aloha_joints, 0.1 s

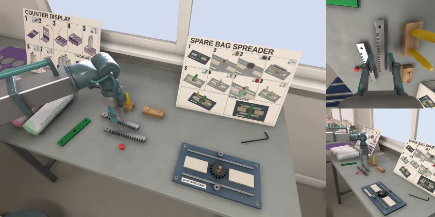R joints 39 90 109 102 0 -90 58, 569 -424 51, 0 0 -100, 99 -13 0, 35. Torso joints 591. Base. Camera 178 -721 617, 64 18 -75, 29 -96 2
[0.685, 1.568, 0.109, 0.102, 0.000, -1.570, 1.018, 0.36, 0.591, 0.000, 0.000, 0.000]

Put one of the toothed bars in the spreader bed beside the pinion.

[0.683, 1.558, 0.108, 0.102, 0.000, -1.558, 1.015, 0.36, 0.591, 0.000, 0.000, 0.000]
